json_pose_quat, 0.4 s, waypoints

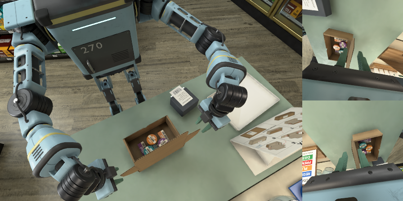R 621 -112 1022, -4 31 -95, -99 -14 0, 32. L 566 267 1025, 4 -30 -95, 99 14 -1, 31. Base. Camera 730 31 1703, -46 11 -88, 35 93 -7
{"right": {"position": [0.621, -0.112, 1.022], "rotation": [0.103, -0.745, 0.649, 0.119], "gripper": 0.032}, "left": {"position": [0.566, 0.267, 1.025], "rotation": [0.114, 0.648, 0.746, -0.103], "gripper": 0.031}, "base": [0.000, 0.000, 0.000]}

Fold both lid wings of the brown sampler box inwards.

{"right": {"position": [0.621, -0.101, 0.987], "rotation": [0.104, -0.745, 0.648, 0.118]}, "left": {"position": [0.571, 0.257, 0.988], "rotation": [0.118, 0.647, 0.747, -0.099]}}
